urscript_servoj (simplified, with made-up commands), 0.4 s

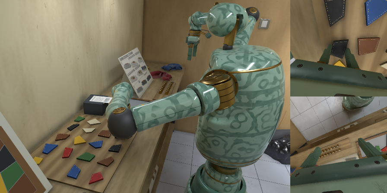R joints 29 135 -3 129 164 -94 53, 307 -362 311, 0 0 -100, 0 100 0, 110. L joints 80 45 -84 110 108 -106 3, 460 197 30, 0 0 -100, 100 -9 0, 39. Torso joints 278. Base. Camera 31 909 585, 38 -83 -40, -90 -43 4
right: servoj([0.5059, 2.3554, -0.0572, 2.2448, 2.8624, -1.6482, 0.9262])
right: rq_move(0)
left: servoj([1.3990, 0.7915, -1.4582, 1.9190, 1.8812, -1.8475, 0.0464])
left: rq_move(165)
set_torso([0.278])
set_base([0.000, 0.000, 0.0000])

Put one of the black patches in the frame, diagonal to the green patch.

right: servoj([0.5059, 2.3545, -0.0582, 2.2442, 2.8616, -1.6484, 0.9256])
left: servoj([1.4774, 0.6264, -1.4615, 1.8463, 1.9729, -1.9253, -0.0237])
left: rq_move(177)
set_base([0.000, 0.000, -0.0001])
